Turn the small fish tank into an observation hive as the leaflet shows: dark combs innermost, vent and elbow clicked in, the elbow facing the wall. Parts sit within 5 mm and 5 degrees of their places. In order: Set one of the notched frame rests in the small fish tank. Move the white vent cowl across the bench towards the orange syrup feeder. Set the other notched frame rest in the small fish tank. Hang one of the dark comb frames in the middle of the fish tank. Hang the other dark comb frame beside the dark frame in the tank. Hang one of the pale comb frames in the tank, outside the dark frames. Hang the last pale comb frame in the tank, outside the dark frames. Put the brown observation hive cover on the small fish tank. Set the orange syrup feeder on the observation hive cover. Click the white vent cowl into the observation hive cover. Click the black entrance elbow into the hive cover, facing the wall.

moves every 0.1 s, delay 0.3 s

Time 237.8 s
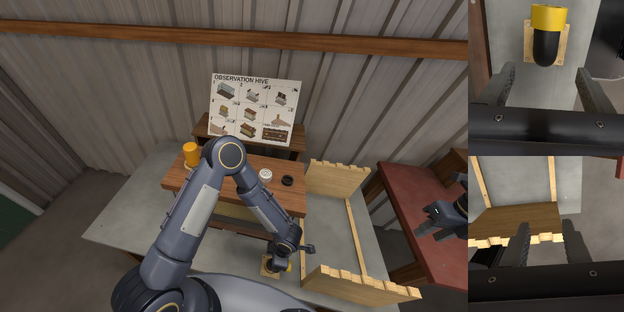C546 R631624296500600500597500476036e587538237 L539692301500600500478500403069e492576326

L500523500
L500522500
L499520499500500499500
L499520499
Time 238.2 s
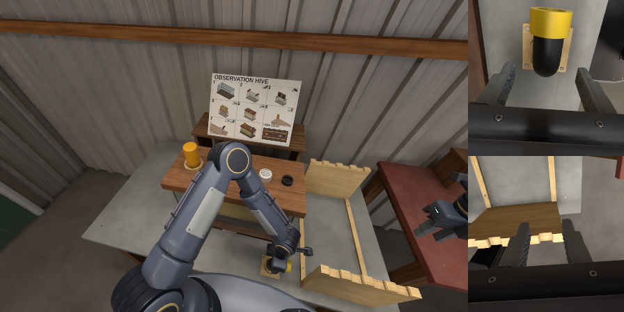C546 R631624296500600500597500476036e587538237 L539701301499600500477500403069e497582327

L499517500e505515503
L499510500
hold
hold
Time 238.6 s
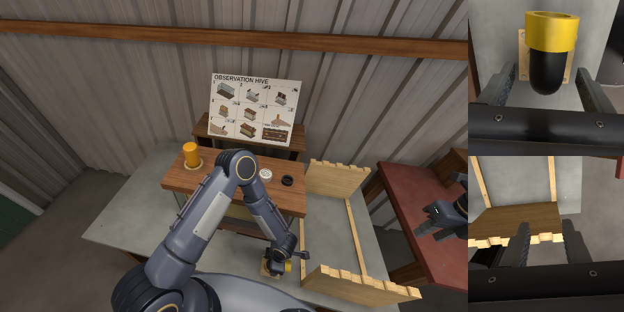C546 R631624296500600500597500476036e587538237 L539710301500600500477500403069e501588327

L499499499500500500460
L499500499500500500460
L499500499500500500460
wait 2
L499499500500500500460
L499499500500500500460
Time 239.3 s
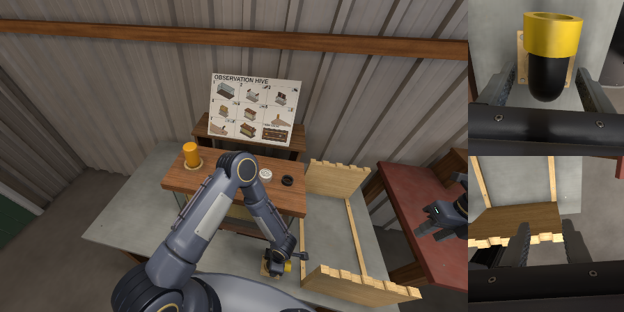C546 R631624296500600500597500476036e587538237 L539711301500600500477500403064e501589327

L499499500500500500490
L499499499500500499490
L499499499500500499490
hold
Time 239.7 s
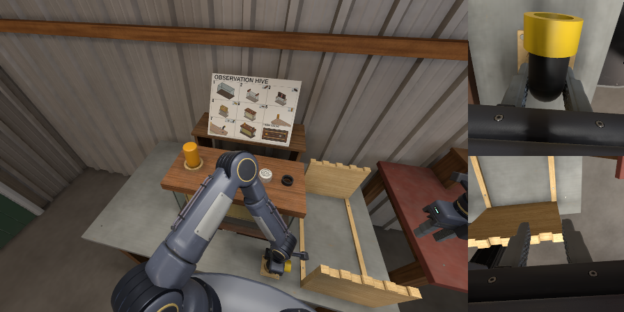C546 R631624296500600500597500476036e587538237 L539711301500600500477500403034e501589328

hold
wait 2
L499488499
L499477499
L499469500500499500500
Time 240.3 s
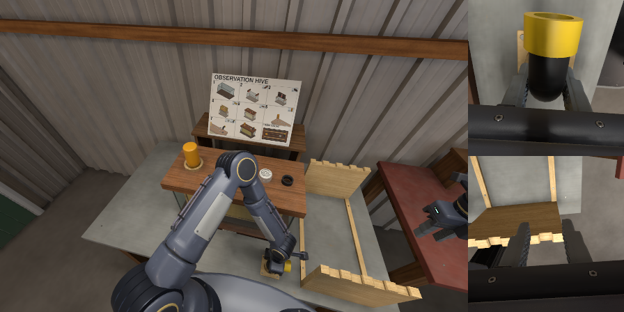C546 R631624296500600500597500476036e587538237 L539711301501600500477500403034e501589328

L499465500500498500500
L499458500500494500500
L500451501500490500500
L500446501500487500500e473470494
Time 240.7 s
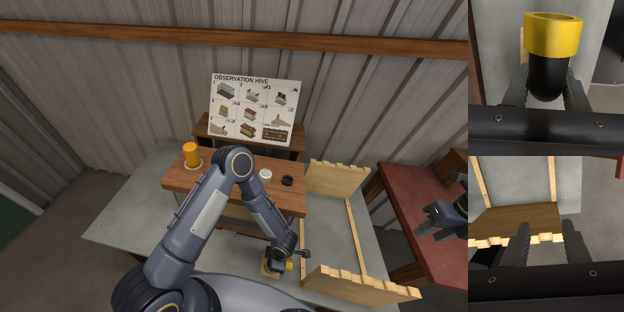C546 R631624296500600500597500476036e587538237 L539700301501600500478500403034e495580327

L499444501499485500500
L499447501499484500500
L500445502499482500500
L500445503500482500500
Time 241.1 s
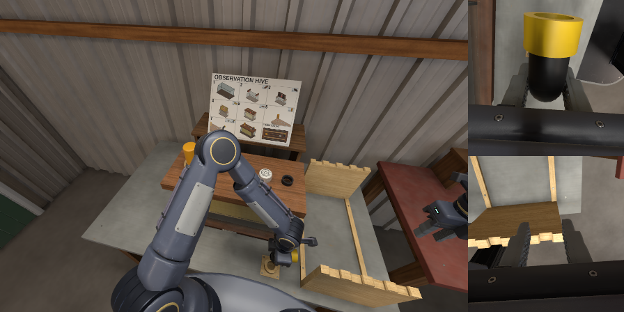C546 R631624296500600500597500476036e587538237 L540679302501600500493500400034e484566324

L500447505499482500500
L501447508499481500500e478481487
L502451511499481500500e482486489
L503456517500481500500e487489490
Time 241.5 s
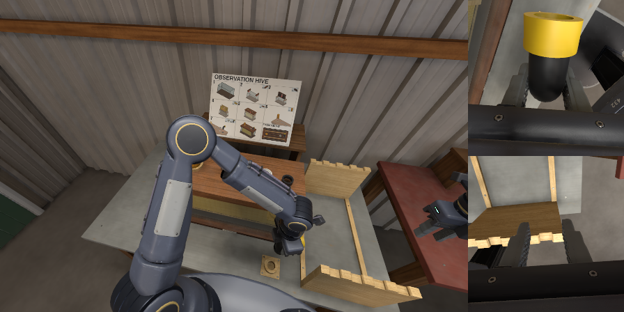C546 R631624296500600500597500476036e587538237 L540655303501600500519499402034e473554317

L505462523501481500500
L506469529501481500500
L507474534500481500500
L508480538500481500500
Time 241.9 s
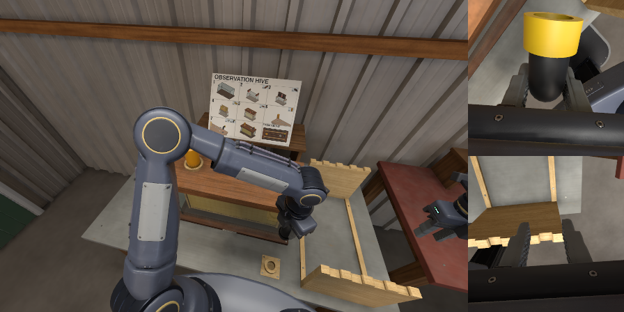C546 R631624296500600500597500476036e587538238 L541635309502600499546498411034e467549313

L508484541501481500500
L508487542501481500500
L509488544501481500500
L509490545500481501500
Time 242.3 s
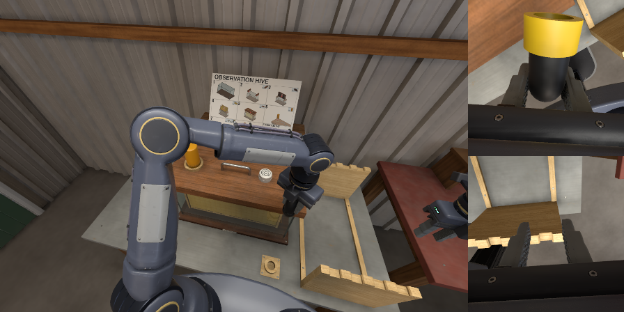C546 R631624296500600500597500476036e587538237 L545625325501600499569499428034e469550313

L509491545500482501500e521518513
L509491545501482500500e523520513
L509491545501482500500
L508493537501484500500
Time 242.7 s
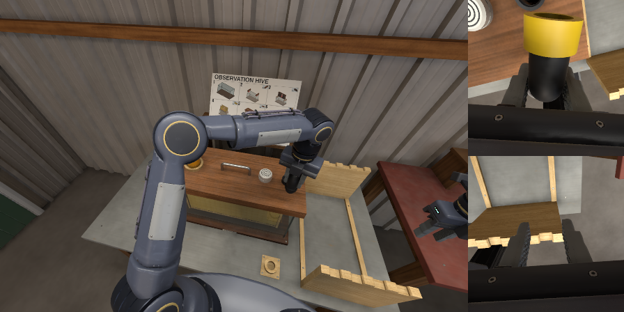C546 R631624296500600500597500476036e587538237 L550620344500600499587499450034e477556318

L506494528501488500500
L503496515501494499500
hold
hold
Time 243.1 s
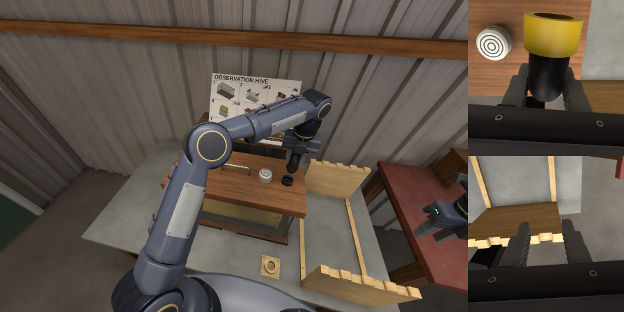C546 R631624296500600500597500476036e587538237 L554618361500600500596500473034e488565321

L498499499500500500500
hold
hold
L498509494
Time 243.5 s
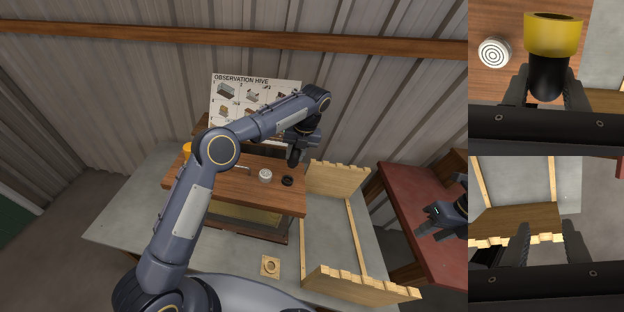C546 R631624296500600500597500476036e587538237 L554617364500600501597500476034e488565321

L497520490
L497525490500501500500
L497525492
L498522495
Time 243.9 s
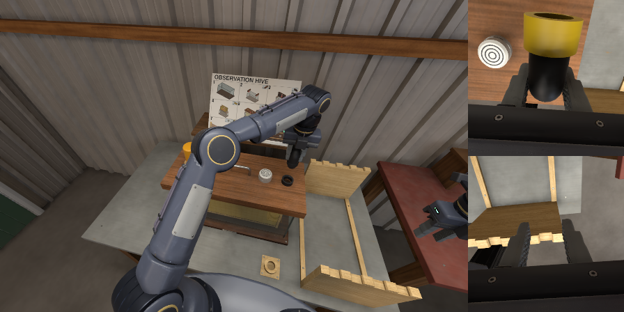C546 R631624296500600500597500476036e587538237 L554620363500600500597500476034e486565321

L499519498
L499515499
L498511499
L498510499
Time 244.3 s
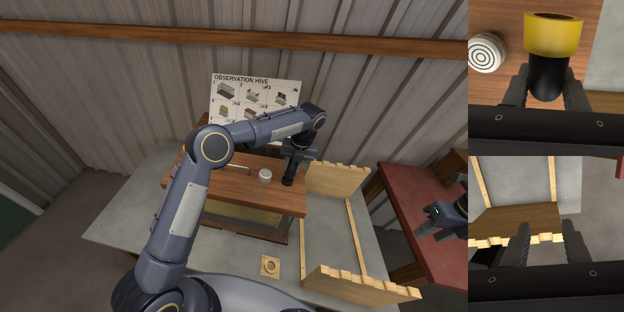C546 R631624296500600500597500476036e587538237 L554631360500600500597500475034e485565323

L499510499
L499506499
hold
hold
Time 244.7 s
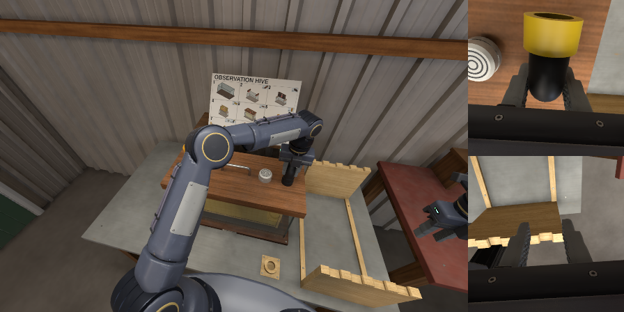C546 R631624296500600500597500476036e587538237 L554636360500600500597500475034e485566323

L499504499
L499508499
L499510499
L499512499
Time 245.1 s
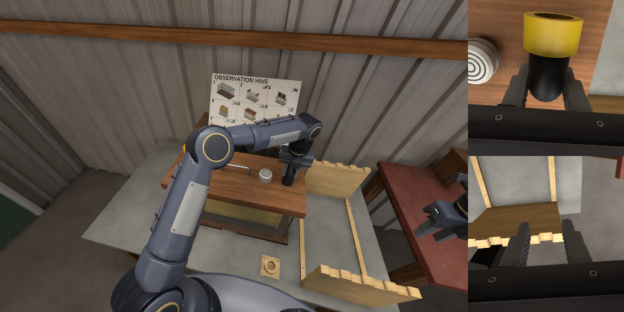C546 R631624296500600500597500476036e587538237 L554637360500600500597500475034e485566324

hold
hold
hold
hold
